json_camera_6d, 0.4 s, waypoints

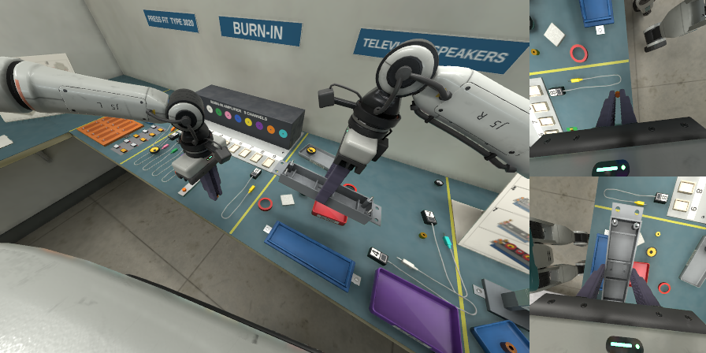R 146 28 424, -17 67 73, 46 -60 65, 57. L -146 50 522, 0 67 74, -50 64 -58, 11. Base. Camera 532, 0 -67 -74
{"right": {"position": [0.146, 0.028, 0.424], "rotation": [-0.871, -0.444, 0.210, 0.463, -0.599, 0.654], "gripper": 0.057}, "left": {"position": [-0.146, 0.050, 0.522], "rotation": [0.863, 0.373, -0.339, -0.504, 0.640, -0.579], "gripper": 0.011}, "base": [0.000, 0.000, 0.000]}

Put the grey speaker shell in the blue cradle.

{"right": {"position": [0.135, 0.076, 0.475], "rotation": [-0.854, -0.384, 0.352, 0.521, -0.630, 0.576], "gripper": 0.049}, "left": {"position": [-0.146, 0.050, 0.522], "rotation": [0.864, 0.372, -0.340, -0.504, 0.641, -0.579], "gripper": 0.008}, "base": [0.000, 0.000, 0.000]}
